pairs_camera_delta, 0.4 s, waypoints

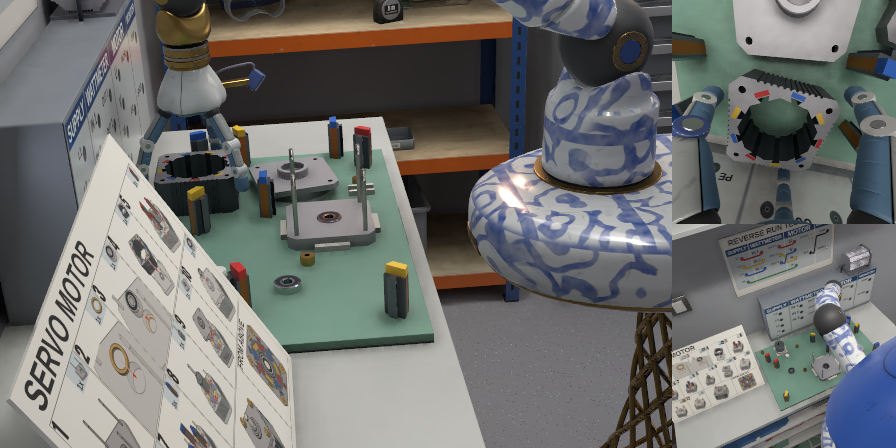R -187 -75 1395, 5 90 43, -18 43 -88, 142, tips 0 -80 147, 70 40 146, -70 40 147. Base. Camera 583, -5 -90 -43

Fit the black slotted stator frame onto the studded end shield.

position x=+0 y=+0 z=-1 rotation rx=+0.2 ry=-0.2 rz=+0.2 grip=-16 thumb thumb_x=+0 thumb_y=+8 thumb_z=+0 index index_x=-10 index_y=-6 index_z=+0 middle middle_x=+9 middle_y=-5 middle_z=+0 | base forward=+0 left=+0 turn_left=+0.0
